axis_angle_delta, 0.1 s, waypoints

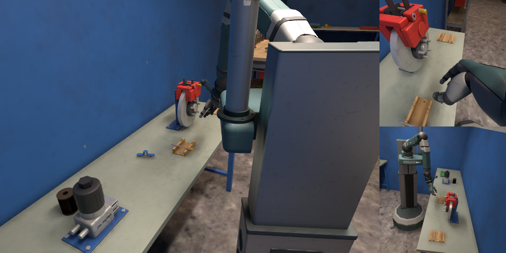R 520 258 166, -3 61 -79, 82 -44 -36, 16, tips 15 25 124, 15 68 126, 7 44 74. Base. Camera -575 241 671, 88 7 -46, 7 -100 -1

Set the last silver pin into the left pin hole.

position: -4.0 1.3 -3.2; rotation: -0.10 0.82 0.56 0.5; gripper: 1.5; thumb: 0.0 0.0 0.0; index: 0.1 0.0 0.0; middle: 0.0 -0.1 0.0
base: 0.0 0.0 0.1
